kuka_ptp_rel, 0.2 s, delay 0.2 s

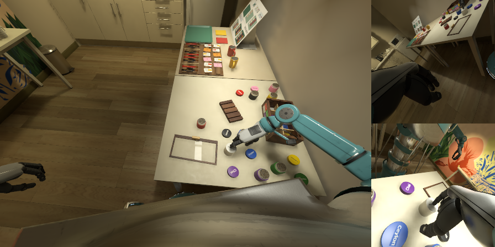R joints 5 56 -17 103 92 -72 -80, 329 -295 59, 0 6 -100, -2 100 6, 40, tips 15 10 124, 15 87 125, 6 44 74. L joints -46 54 46 110 96 -63 -56, 284 480 140, 0 0 -100, -76 64 0, 12, tips 15 -33 124, 24 -60 125, 6 -61 125. Torso joints 328. Base. Head -9 57. Camera 128 -10 620, 54 -9 -84, -16 -99 0

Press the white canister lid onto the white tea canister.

R: PTP_REL {A1 0.49, A2 -0.67, A3 -0.04, A4 -0.10, A5 -0.58, A6 0.16, A7 5.94}
R: GRIP(34.9)
R: SET_index({index_x -1.3, index_y 5.7, index_z -0.5})
L: PTP_REL {A1 0.05, A2 0.17, A3 -0.19, A4 0.12, A5 -0.17, A6 0.14, A7 0.31}
